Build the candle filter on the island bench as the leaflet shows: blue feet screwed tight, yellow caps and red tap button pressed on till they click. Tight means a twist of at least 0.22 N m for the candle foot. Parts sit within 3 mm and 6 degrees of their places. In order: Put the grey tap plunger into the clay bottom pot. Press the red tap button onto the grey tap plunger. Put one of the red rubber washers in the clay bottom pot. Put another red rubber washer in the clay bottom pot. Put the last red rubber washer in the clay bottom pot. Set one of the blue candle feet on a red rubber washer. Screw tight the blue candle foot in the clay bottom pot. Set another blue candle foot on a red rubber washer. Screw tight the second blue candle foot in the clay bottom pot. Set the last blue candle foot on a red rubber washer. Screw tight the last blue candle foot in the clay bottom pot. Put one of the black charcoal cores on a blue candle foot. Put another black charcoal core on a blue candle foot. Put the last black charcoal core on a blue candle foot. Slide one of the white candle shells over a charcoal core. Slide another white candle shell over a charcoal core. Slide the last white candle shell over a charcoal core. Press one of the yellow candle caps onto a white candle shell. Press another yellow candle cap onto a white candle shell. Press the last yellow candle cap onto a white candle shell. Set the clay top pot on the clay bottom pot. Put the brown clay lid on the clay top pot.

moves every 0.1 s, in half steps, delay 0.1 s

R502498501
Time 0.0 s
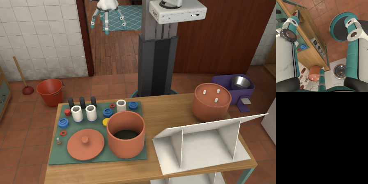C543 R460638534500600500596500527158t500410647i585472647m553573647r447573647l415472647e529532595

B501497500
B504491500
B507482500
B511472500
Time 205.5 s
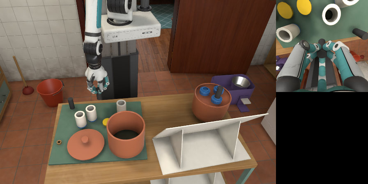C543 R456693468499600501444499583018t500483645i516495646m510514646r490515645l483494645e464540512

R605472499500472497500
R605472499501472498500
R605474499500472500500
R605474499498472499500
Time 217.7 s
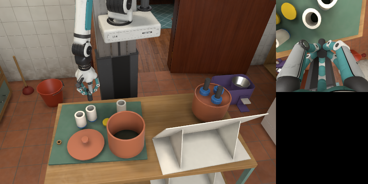C543 R441696467499600500452500588018t500483645i517494645m510514646r490514645l484495645e458541511

R607468503500474497500
R607468503500474497500
R606466502500472497500
R606466502501472498500
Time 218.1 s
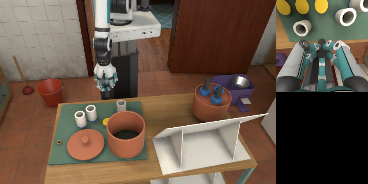C543 R467688467499600500433500574018t500483645i517494645m510514646r490514645l484495645e470536517

R607466500501474498500
R607468500500474497500
R606468502500472497500
R606466502500472497500
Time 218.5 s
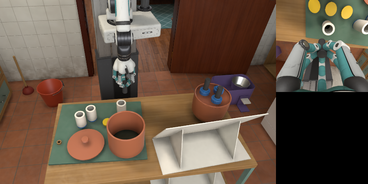C543 R487682468499600500421499561018t500483645i517494645m510514646r490514645l484495645e479534523

R607466500500474497500
R607466500501474498500
R604466501501472498500m476464461
R604468501500472497500
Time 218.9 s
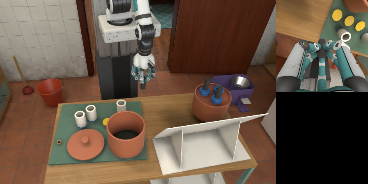C543 R513674468499600500409499542018t500483645i517494645m510514646r490514645l484495645e486533527

R606468502500474497500
R606466502501474498500
R604466501501472498500
R604466501501472498500
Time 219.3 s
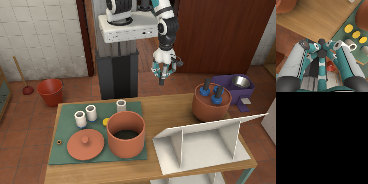C543 R536668468499600500403499523018t500483645i517494645m510514646r490514645l484495645e493535528

R604466501501474498500
R604466501500474497500
R603468502500474497500
R603466502500472500500
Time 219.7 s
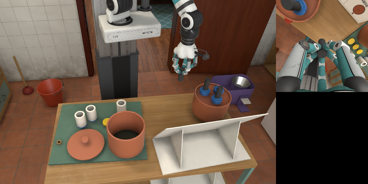C543 R559661468500600500400500503018t500483645i517494645m510514646r490514645l484495645e502538526

R604466503500472500500
R604466503501474498500
R603468502500474497500i461514464m477464460l538512466
R601474501500476497500
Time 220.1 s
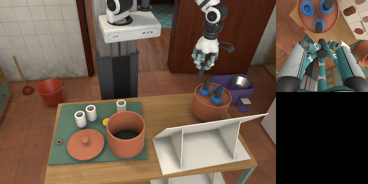C543 R582654468499600500402499483018t500483645i517494645m510514646r490514645l484495645e512543524

R598496501
R588522501500496500500
R562554503
R532576502
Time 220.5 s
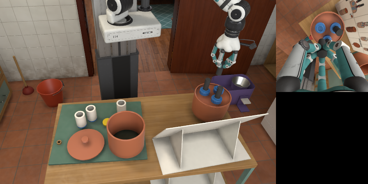C543 R600656468499600500403499476018t500483645i517494645m510514646r490514645l484495645e525554520

R509580502500500497500
R499568502
R496540502
hold
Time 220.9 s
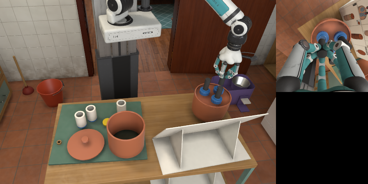C543 R603672468499600500403499476018t500483645i517494645m510514646r490514645l484495645e529560518

R496498502
hold
hold
hold
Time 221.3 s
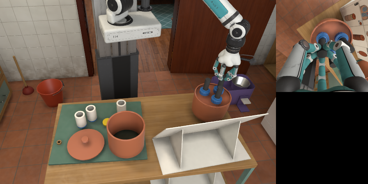C543 R603673468500600500403500476018t500483645i517494645m510514646r490514645l484495645e529560518

R496496502
hold
Ri461515464m477463460l538511467
R496498502
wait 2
R496506499
R495516496498500499500
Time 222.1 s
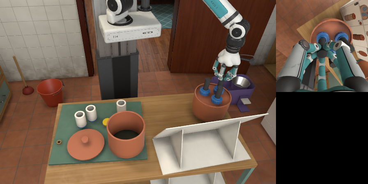C543 R603673468500600500403500476018t500483645i517494645m510514646r490514645l484495645e529560518

R494520498
R496518502
R498510503
hold
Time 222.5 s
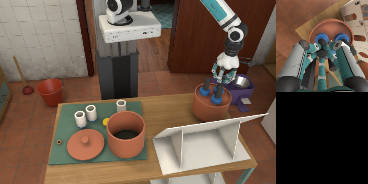C543 R602677467500600500403500476018t500483645i517494645m510514646r490513645l484495645e530561517

Rm477462459
hold
Rt500523485i468513475m481469472r520473475l530509478
Rt500508496i488505493m493488493r508490493l511504494
Rt500499500i499500500m500500501r500500501l501500500
R497502500i501500500m500501500r500501500l499500500
Rt500500499m500500499
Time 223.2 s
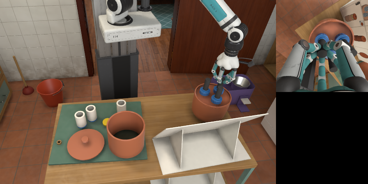C543 R602677467500600499403500476021t500480645i518493646m511516647r489515646l482494646e530561517

Rt500500499i500500499m500500499r500500499l500500499
Rt500498499i502500499m502501499r499502499l498499499
Rt500492501i507498500m506507500r495507500l493497500
Rt500486501i513496500m509511499r492512500l487496500
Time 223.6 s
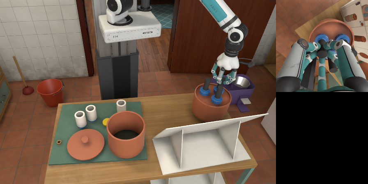C543 R602678467500600500403500476028t500477645i521493645m513518646r487517645l480493645e530561517

Rt500486501i513496501m509512500r491512501l486496501
Rt500490501i510497501m507509501l489497501
Rt500496501
R496492502
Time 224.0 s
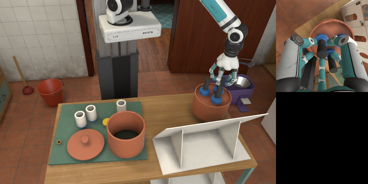C543 R602678467500600500403500476055t500464646i533489646m521529646r479528646l467489646e530561517

R492464501r499501500
R480438500
R451432497500502500500
R421448496500506500500
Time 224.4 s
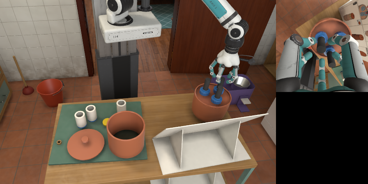C543 R598668467500600499403500477058t500463647i534489646m522530647r478530646l465489646e525555519

R403474494500514500500
R394498493502520501500
R392512491502524501500
R393514494500524500500
